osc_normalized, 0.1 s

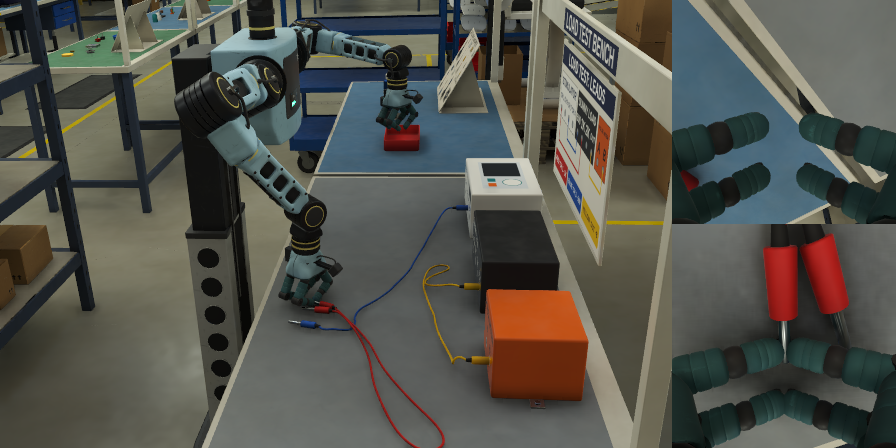R 188 -392 -8, -4 3 -100, -52 -85 0, 0, tips 19 -7 108, 19 9 108, -19 6 107, -19 -6 107. L 355 403 140, 0 0 -100, -63 -77 0, 16, tips 19 16 109, 19 -16 109, -19 -16 109, -19 16 109. Base. Camera 431 -1755 776, -12 91 -40, 99 11 -4

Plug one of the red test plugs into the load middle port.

[0.003, 0.028, -0.001, 0.000, 0.001, -0.070, 1.00, 0.000, 0.000, 0.000, 0.000, -0.008, 0.001, 0.000, 0.000, 0.000, 0.000, 0.000, 0.000, 0.000, 0.000, 0.000, 0.000, 0.000, 0.000, 0.72, 0.000, 0.000, 0.000, 0.000, 0.000, 0.000, 0.000, 0.000, 0.000, 0.000, 0.000, 0.000, 0.000, 0.000, 0.000]
